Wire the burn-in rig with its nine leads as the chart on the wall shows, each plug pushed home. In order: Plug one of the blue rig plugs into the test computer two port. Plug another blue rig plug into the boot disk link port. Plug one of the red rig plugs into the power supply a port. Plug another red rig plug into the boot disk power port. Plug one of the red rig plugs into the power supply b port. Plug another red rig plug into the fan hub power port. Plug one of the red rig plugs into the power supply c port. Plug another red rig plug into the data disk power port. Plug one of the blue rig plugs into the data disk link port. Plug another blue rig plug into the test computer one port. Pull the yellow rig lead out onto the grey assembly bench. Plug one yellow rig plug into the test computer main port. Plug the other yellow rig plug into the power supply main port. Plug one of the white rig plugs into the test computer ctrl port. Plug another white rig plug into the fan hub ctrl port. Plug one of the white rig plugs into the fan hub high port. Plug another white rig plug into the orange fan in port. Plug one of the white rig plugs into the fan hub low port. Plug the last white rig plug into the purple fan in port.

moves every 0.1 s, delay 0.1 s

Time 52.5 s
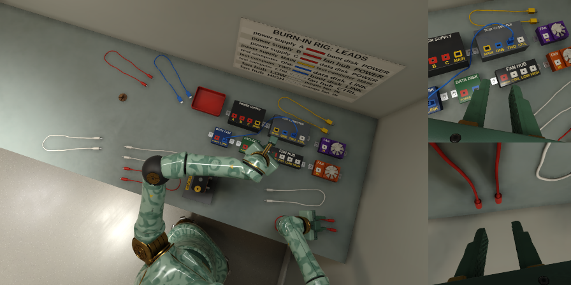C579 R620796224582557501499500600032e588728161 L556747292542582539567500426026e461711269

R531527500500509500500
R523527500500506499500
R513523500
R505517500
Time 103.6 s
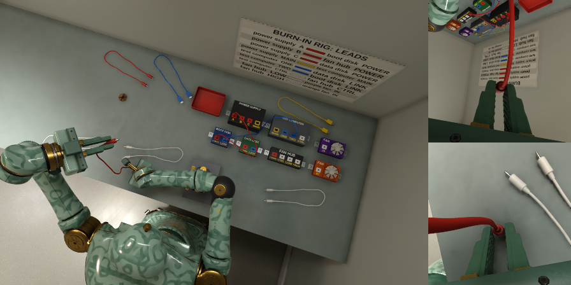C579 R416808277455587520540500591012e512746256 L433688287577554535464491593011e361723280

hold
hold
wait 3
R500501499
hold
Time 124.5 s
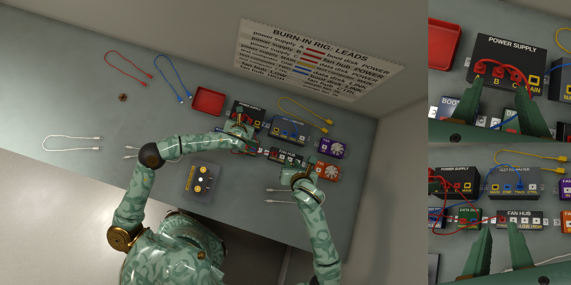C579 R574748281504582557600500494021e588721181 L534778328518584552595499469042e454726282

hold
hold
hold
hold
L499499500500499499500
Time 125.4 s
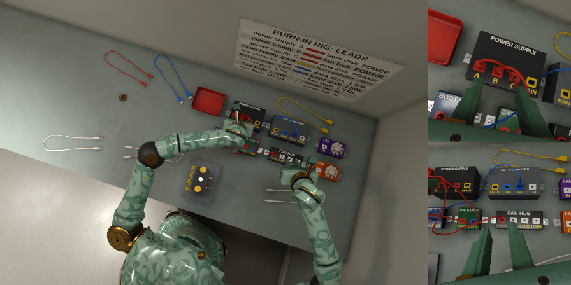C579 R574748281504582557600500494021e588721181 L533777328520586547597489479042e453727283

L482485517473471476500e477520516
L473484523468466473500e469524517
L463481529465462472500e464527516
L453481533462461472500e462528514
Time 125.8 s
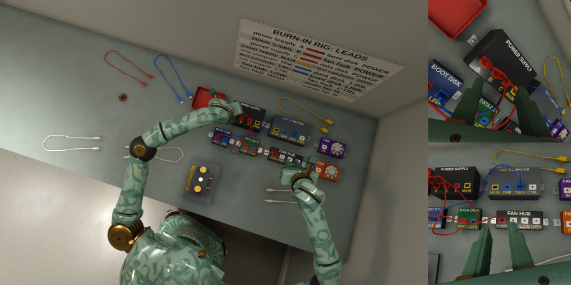C579 R574748281504582557600500494021e588721181 L524771336537590523585458532042e444735290

L444482536461461472500e460527512
L437484537462464474500e460526507
L434486534465468476500e461522504
L436488529469472479500e466519501
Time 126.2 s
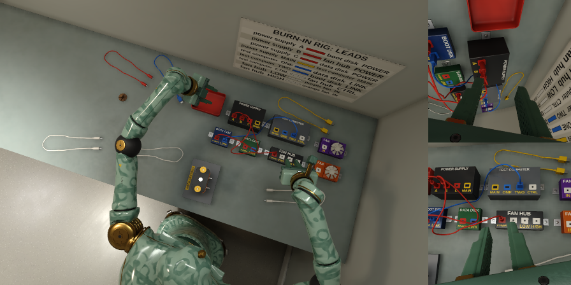C579 R574748282504582557600500494021e588721181 L500764351564577503535468588042e427746295

L443490522474477482500e471516500
L454493516480483486500e478512499
L469495510487490491500
L485497504494495495500
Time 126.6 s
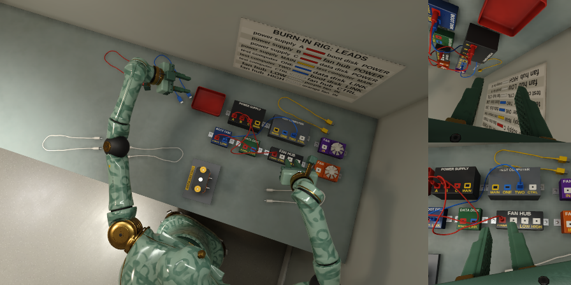C579 R573748282504582557600500494021e588721181 L478761360581559500501497600042e415752295

L496498500
hold
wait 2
B500501500
B498504499
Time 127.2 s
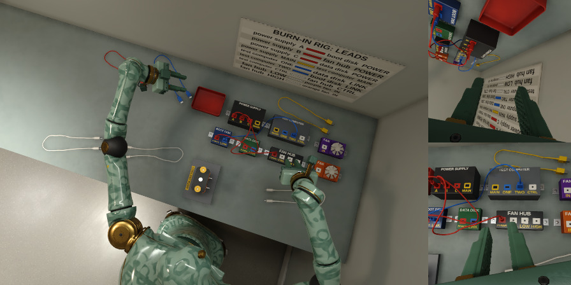C579 R574748282504582557600500494021e588721181 L476760361582557501499500600042e413753294

B496509497
B493515495
B491520493
B489525492
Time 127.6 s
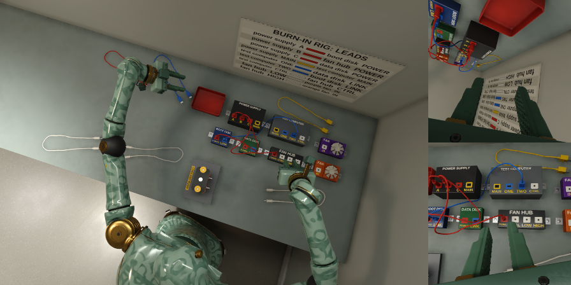C579 R571748281504582557600500493021e585721181 L474760361582557500500500600042e410753295

B487529490
B485534489
B484538488
B483541487
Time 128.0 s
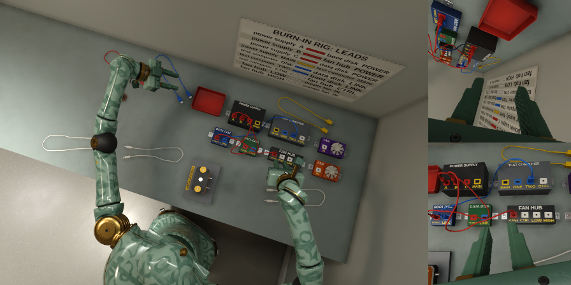C579 R562748280506582557600500490021e573721180 L467760363582557498502500600042e401753299

B481544486
B479547484
B478550484
B478552483
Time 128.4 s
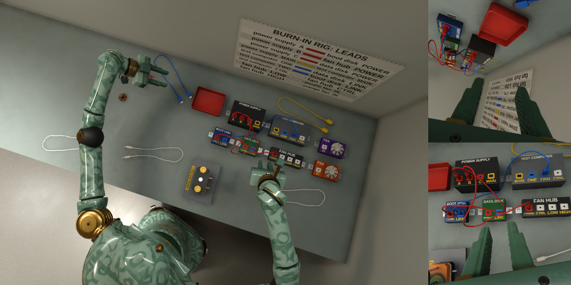C579 R547748280508582557599500486021e554721179 L456760366582557495506500600042e387753305

B478553483
L500500500 B477553482
B477554483
B477554483
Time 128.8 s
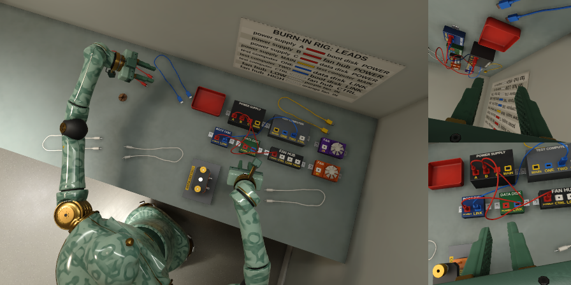C579 R530748280511582556598500482021e532721178 L442760370581557491511500599042e371753313

B477554483
B477552483
B478551483
B479548484
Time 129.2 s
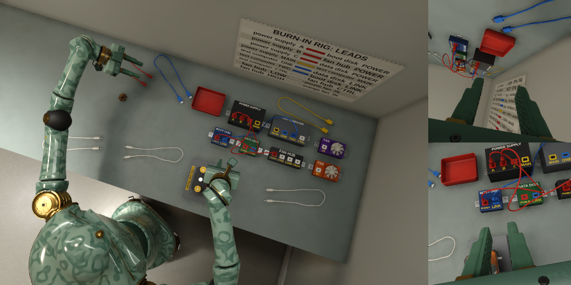C579 R511748281514582556597500477021e509721179 L429760376581557487516500599042e355753321

B480546485
B481543486
B483540487
B485535489
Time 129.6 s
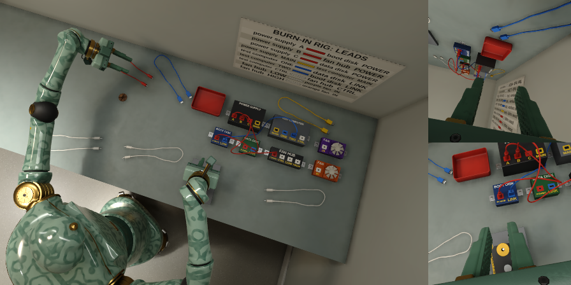C579 R496748282516582555596500472021e489721181 L418760380580557483521500598042e342753329

B486531490
B488527491
B490523493
B493518495
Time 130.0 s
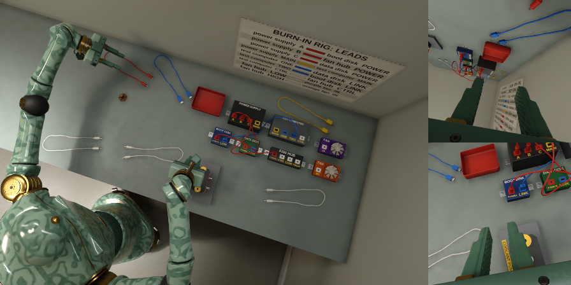C579 R485748283518582555595500469021e475721183 L410760384580557481524500597042e333753336

B495512496
B497507497
hold
hold
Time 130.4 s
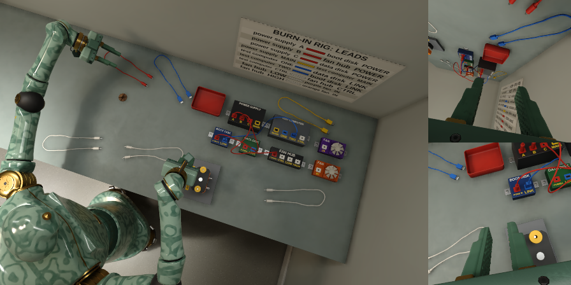C579 R481748284518582554595500468021e469721184 L407760386579557480525500597042e329753338

hold
L500511499
L500525498
L499540499
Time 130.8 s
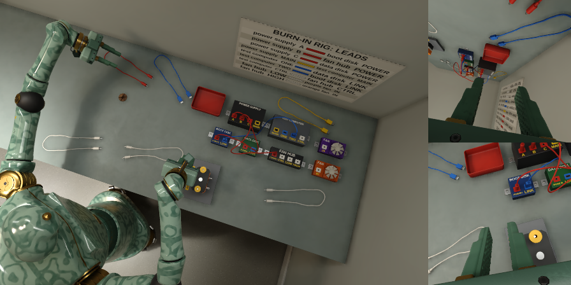C579 R481748284518582554595500468021e469721184 L407762386579557480525500597042e328754338

L500548498
L500553498500499500500
L500552497
L499544498
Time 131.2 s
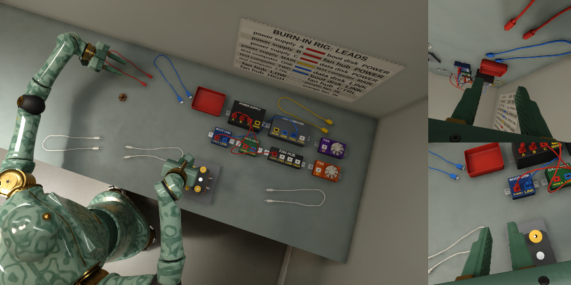C579 R481748284518582554595500468021e469721184 L407781385579557480524500597042e323765339

L499533499
L499517500
hold
L500499499
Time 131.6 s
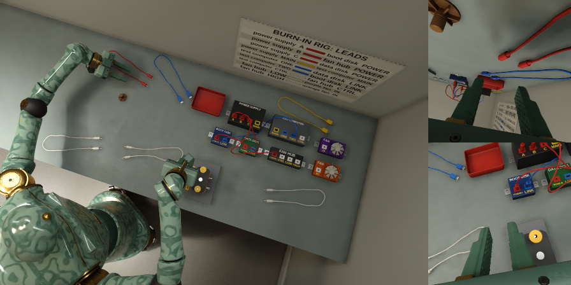C579 R481748284518582554595500468021e469721184 L407795385580557480524500597042e321772338

hold
hold
hold
L508504498500501500497
L517510496500502500500
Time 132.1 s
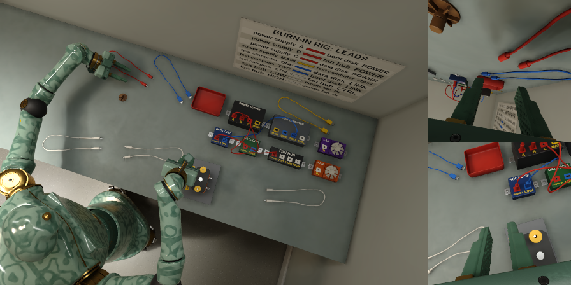C579 R481748284518582554595500468021e469721184 L407795385580557480524500597042e321772338

L526518494500503500500
L528522494500504500500
L524524494
L517522496501502500500
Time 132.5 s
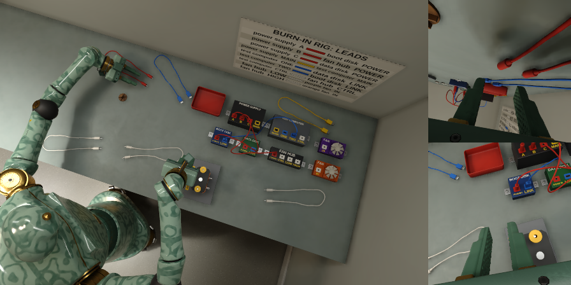C579 R481748284518582554595500468021e469721184 L419804383578557476529500596039e335775336

L509519498
L505515499
L502512499500500500500
L500508499
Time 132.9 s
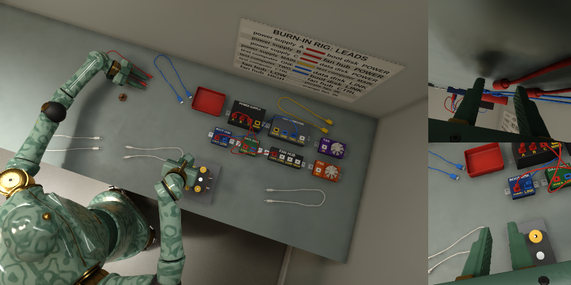C579 R481748284518582554595500468021e469721184 L422811382578557476530500595039e339776335

L500505499
hold
hold
L500503500
L500500500499500502461
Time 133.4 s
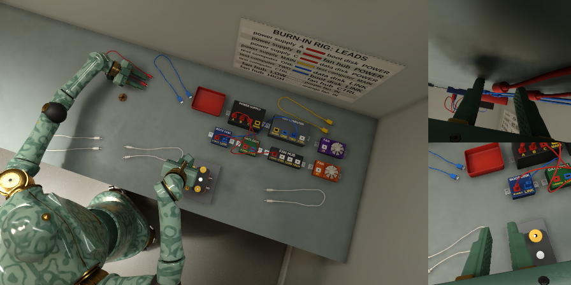C579 R481747284518582554595500468021e469721184 L422811382579557476530499595039e340777335

hold
hold
hold
L499500498500500500500
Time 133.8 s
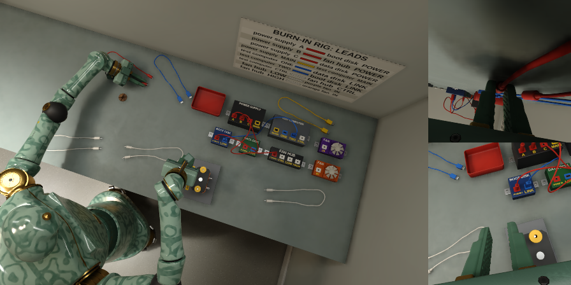C579 R481748284518582554595500468021e469721184 L422811382578557476530500595012e340776335

hold
hold
hold
R492507504499496500540 L500487498
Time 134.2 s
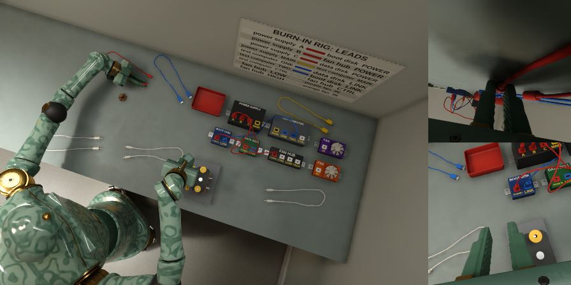C579 R481748284518582554595500468021e469721184 L422811382578557476530500596012e339777335

R483516509498492500540 L500473496
R473525513497488500540 L499457490502501500500e478485507
R467530516496485500536 L498449483503502499500e472483508
R464534518496484500500 L497446476505504498500
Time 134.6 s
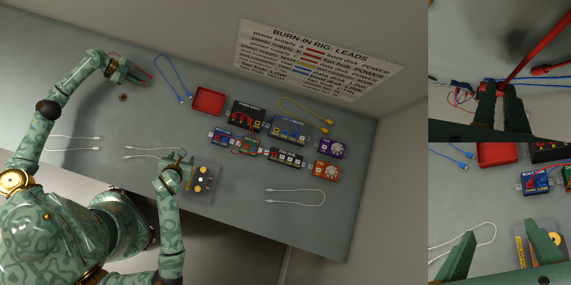C579 R473755288512584553598499480077e470724186 L422799380578558476530498595012e335774336

R464535518496484500500 L497448472507507497500
R464534518496483500500 L498449469510509496500
R464534518496483500500 L498449467512509496500
R464534517495483500500 L498451466512509496500
